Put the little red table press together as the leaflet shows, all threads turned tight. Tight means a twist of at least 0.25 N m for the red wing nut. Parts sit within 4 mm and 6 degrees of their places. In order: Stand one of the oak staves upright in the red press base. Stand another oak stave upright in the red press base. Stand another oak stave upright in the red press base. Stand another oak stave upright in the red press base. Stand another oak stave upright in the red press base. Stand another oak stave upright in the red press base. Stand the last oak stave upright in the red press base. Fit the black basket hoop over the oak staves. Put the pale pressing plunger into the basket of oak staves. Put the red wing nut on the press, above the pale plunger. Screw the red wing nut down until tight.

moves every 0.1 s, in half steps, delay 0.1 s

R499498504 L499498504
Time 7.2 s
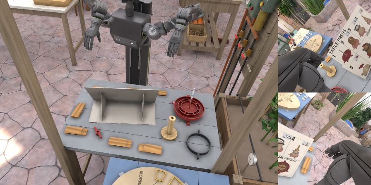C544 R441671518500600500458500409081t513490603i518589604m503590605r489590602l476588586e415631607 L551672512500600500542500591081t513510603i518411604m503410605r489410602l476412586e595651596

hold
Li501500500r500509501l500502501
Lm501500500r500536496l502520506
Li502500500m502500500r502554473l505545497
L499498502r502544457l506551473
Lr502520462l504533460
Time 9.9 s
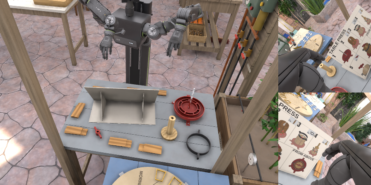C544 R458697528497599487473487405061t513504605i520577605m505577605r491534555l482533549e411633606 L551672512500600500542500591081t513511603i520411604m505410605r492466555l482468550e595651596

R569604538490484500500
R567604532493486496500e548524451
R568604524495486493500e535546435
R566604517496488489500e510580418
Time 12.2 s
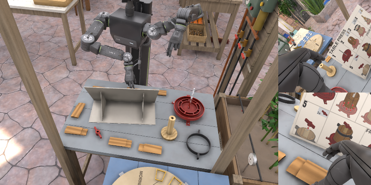C544 R498759531532595495485500401065t513500605i520578605m505578605r491534556l482533550e415701574 L551672512500600500542500591081t513511603i520411604m505410605r492466555l482468550e595651596

hold
R499520502e499530504
R499542502e501556508
R497560503e501578514
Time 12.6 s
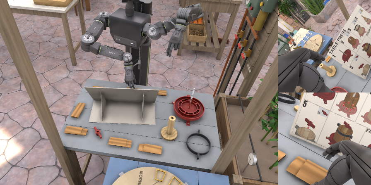C544 R498760531532595495485500401065t513500605i520578605m505578605r491534556l482533550e415702574 L551672512500600500542500591081t513511603i520411604m505410605r492466555l482468550e595651596

R497562503e502578517
R497544503e501556514
hold
hold
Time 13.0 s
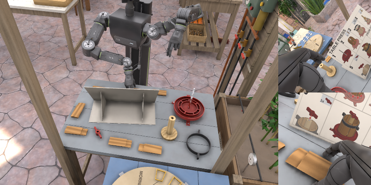C544 R498769531532595495485500401065t513500605i520578605m505578605r491534556l482533550e415714576 L551672512500600500542500591081t513511603i520411604m505410605r492466555l482468550e595651596

R500500503t500502500i500498500m500497500
Rt500504500i500495500m500495500
Rm500495500
Rt500504500i500495500m500495500
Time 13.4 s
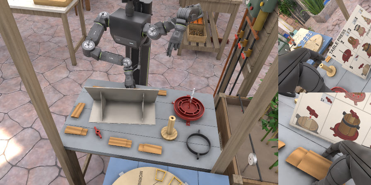C544 R498770531532595495485500401061t513502605i520576605m505576605r491534556l482533550e415715577 L551672512500600500542500591081t513511603i520411604m505410605r492466555l482468550e595651596

Rt500504500i500495500m500495500
Ri500495500m500495500
Rt500504500i500495500m500495500
Rt500504500i500495500m500495500
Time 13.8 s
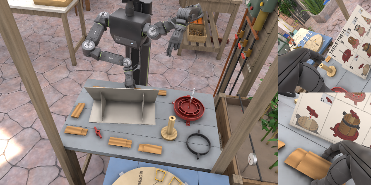C544 R498770531532595495485500401050t513507605i520570605m505569605r491534556l482533550e415715577 L551672512500600500542500591081t513511603i520411604m505410605r492466555l482468550e595651596

Rt500499500i500501500m500495500
Rt500503500i500499500m500499500
Rt500511499i500495499m500496499r500500498l501500498
Rt501520498i499491499m500493498
Rt501521497i499490499m500491498r500500497
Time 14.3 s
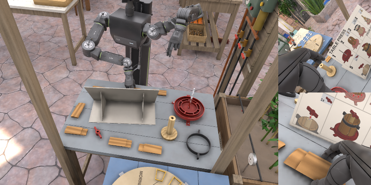C544 R498770531532595495485500401049t513506605i520569605m505567605r491534555l482533550e415715577 L551672512500600500542500591081t513511603i520411604m505410605r492466555l482468550e595651596

Rt502521497i499488499m500489498l501500498
Rr500500498
Rr500500498l500500498
Rm499489497r500500498l500500498
hold
Rr500500498l500501498
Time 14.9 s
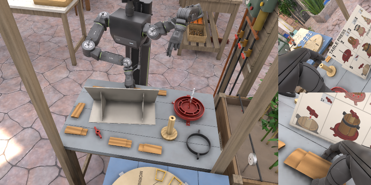C544 R498770531532595495485500401045t513509604i520567605m505566605r492534551l482533546e415715577 L551672512500600500542500591081t513511603i520411604m505410605r492466555l482468550e595651596

R499484502e499504502 L492502504503494503500t500495501i500508501m500506500
R499458502498500499500e496502502 L481506505510482510500t500489501i500514501m500511500
R497432500495502496500r500501498l500501499e487486500 L471510507515472517500t500489501i500514501m500512500
R496416499489504491500e480474499 L465512508518466520500t500488500i500511500m500512500
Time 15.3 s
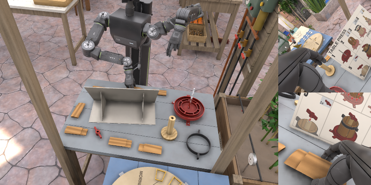C544 R498766531532595495485500401045t513509605i520567605m505566605r492534549l482534544e415715577 L550673512497600503538498593070t513503605i520422606m505418605r492466555l482468550e595650596

R493408496481506485500e473472501 L462514508519464521500t500488500i500511500m500512500
R492402494474508479500e469480506 L462514508519464521500t500488500i500510500m500512500
R488402493467510473500e466490511 L462514508519464521500t500488500i500510500m500512500e490490490
R489400491464510471500e466496513 L464514509519464521500t500491500i500505500m500505500e496496486
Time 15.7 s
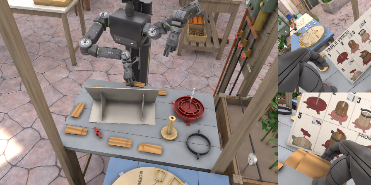C544 R497751529540590484481491402045t513509605i520567605m505566605r492534548l482534543e411711577 L543676514483598512518491598043t513489605i520435606m505433605r492466555l482468550e591645596

R489400491463510470500t501521497r500501499l500501499e469500513 L464516509519464521500t500497500i500503500m500505500
R489400491463510470500e474504513 L465516508519464521500t500497500
R489400491461510468500e478506511 L464514509519464521500t500497499i500504499m500503499l500500499e494496488
R488400490461510468500e484508510 L463514511519464521500t500499500i500501500m500501500e497500485
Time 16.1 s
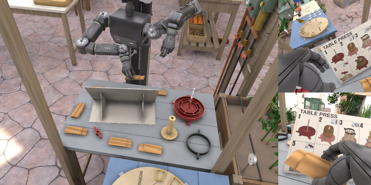C544 R496736527552579466474477406045t513509605i520567605m505566605r492535547l482535543e405711579 L538678514470594517502482598032t513483605i520439606m505439605r492466555l482468550e590644595

R490400490461510468500e488510508 L464514509519464521500e501504483
R490400490461510468500e496518507 L465516508519464521500l501500500e501504483
R490402490461512468500e502528507 L464516509519464521500e500502484
R489402488461512468500 L463516511519464521500t500499500e499502486
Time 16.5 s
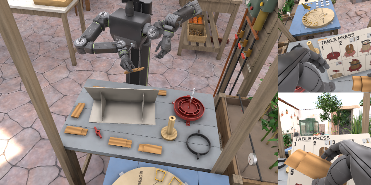C544 R495719525562559448463463415045t513509605i520567605m505566605r492535547l482535543e403712581 L531681516455587520484470594030t513482605i520440606m505440605r492466555l482468550e589644592

R492420491467510473500 L463514511519464521500e500506484
R494450495 L463516511519464521500e500504484
L464516509519464521500
R499494502 L463516511519464521500
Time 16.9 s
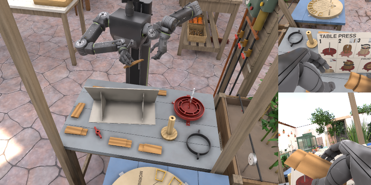C544 R494704522566538435452455425045t513509605i520567605m505566605r492535547l482535543e404715581 L525683517441579518469458585029t513482605i520440606m505440605r492466555l482468550e589645590

L464516512519464521500e496500489
L463516514519464521500e500504487
L471512510516470518500
L482506506
